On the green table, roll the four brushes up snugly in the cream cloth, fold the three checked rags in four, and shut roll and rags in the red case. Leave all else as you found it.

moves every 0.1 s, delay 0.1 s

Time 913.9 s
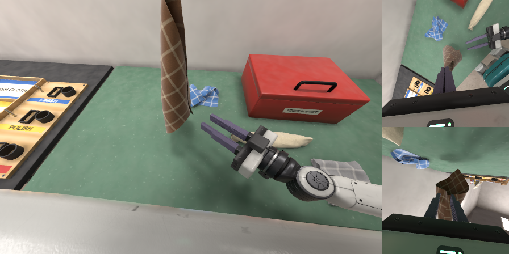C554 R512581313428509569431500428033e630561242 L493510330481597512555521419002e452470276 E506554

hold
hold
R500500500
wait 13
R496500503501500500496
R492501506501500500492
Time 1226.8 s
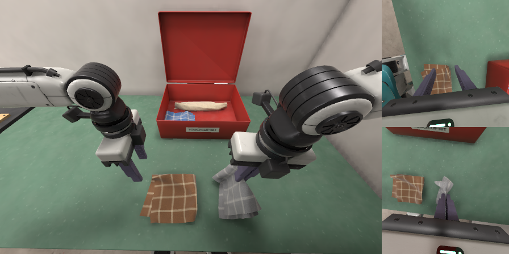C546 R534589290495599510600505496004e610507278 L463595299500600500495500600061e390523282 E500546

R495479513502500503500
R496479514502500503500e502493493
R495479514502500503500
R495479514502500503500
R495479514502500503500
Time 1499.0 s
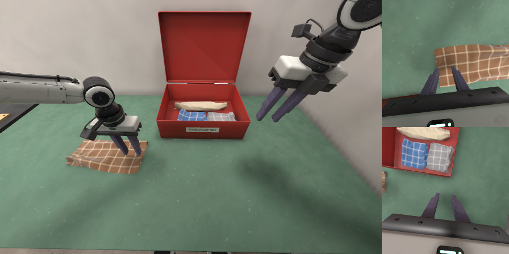C546 R559570328490598514599511500040e622520271 L444613324500600500400500504041e389517280 E500546

hold
hold
hold
L499504498
L498509498
L498509498
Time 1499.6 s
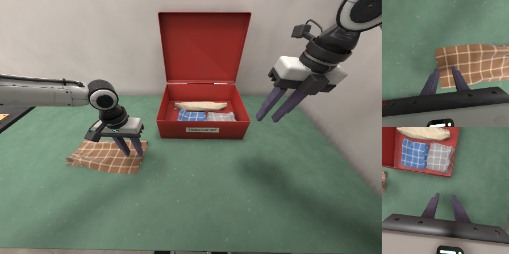C546 R559571328490598514599511500040e622520271 L445615324500600500400500504041e389519281 E500546

L499506500
L500505500
L500504500
L500502500
hold
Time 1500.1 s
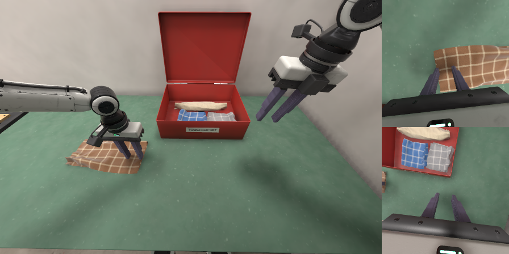C546 R559571328490598514599511500040e622520271 L444618323500600500400500504041e389521281 E500546

hold
L500501500
L500502500
L500503500
hold
L500502500
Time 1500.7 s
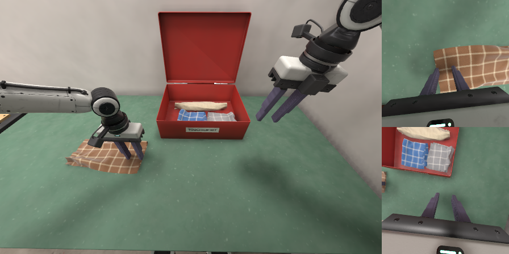C546 R559571328490598514599511500040e622520271 L444619323500600500400500504041e389521282 E500546

L500502500
L500502500
L500503500
hold
L500503500
L500504500500500500497
L499504500
L498503500500500500492
hold
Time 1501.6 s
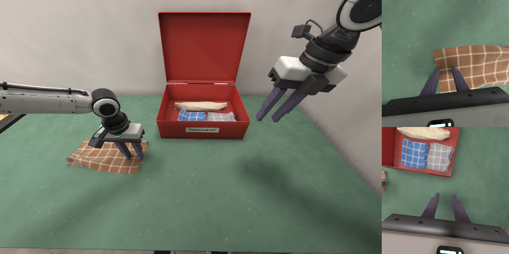C546 R558571328489598514599511500040e622520271 L444620323500600500400500504041e389522282 E500546

L497504500
L497504500500500501497
L497504500500500501495
L497504499
L496504499500500500497
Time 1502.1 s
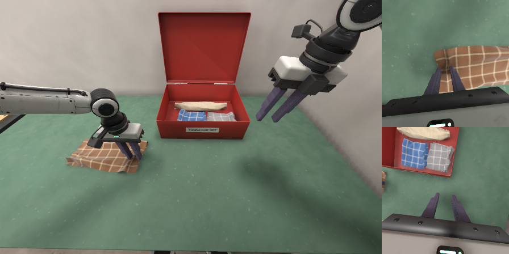C546 R558571328489598514599511500040e622520271 L444620324500600501400500504028e389522282 E500546

L496504499
L496505500499500501497
hold
L496505499500500501496
hold
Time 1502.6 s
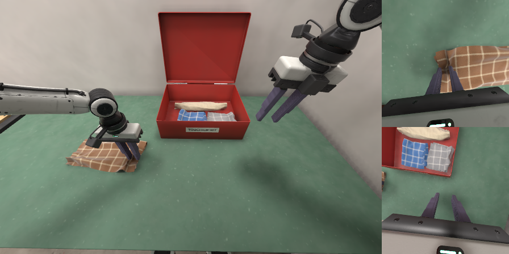C546 R558571328489598514599511500040e622520271 L443620324501600500400501504023e388522281 E500546

L496505499499500501497
L496505499
L496505500500500500496
hold
L496506499500500501497
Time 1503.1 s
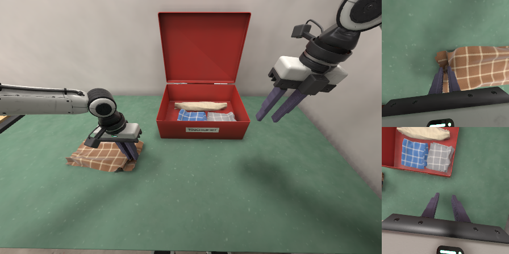C546 R558571328489598514599511500040e622520271 L442620324501600500400501504014e387522280 E500546

L496505499
L496505499499500501494
L497505499499500501494
hold
L498505499
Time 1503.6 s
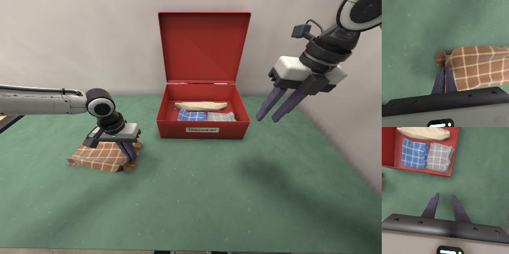C546 R558571328489598514599511500040e622520271 L441620324501600501400501504005e387522280 E500546

hold
L498505499500500500490
hold
hold
L499504499499500501500
hold
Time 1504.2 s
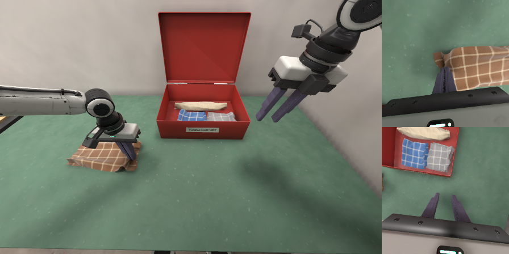C546 R558571328489598514599511500040e622520271 L441620324501600501400501505003e387522280 E500546

hold
hold
hold
L499499500
L498498500
L498497500
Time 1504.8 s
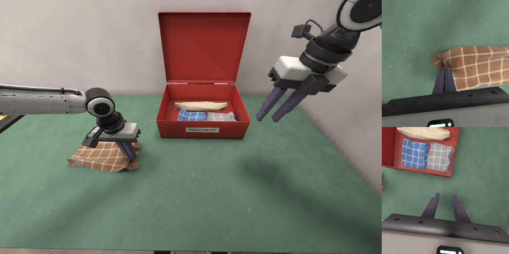C546 R559571328490598514599511500040e622520271 L441619323500600500400500505002e387522280 E500546

L498495500499500501500
L498494500
L498493500
L497492500
L497492500
